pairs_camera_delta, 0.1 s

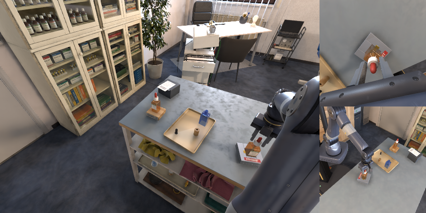R 430 150 655, -1 76 65, 72 46 -53, 35. Base. Camera 666, 0 -75 -66

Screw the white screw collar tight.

position x=+0 y=+0 z=+0 rotation rx=+0.3 ry=-19.3 rz=-16.3 | base forward=+0 left=+0 turn_left=+0.0
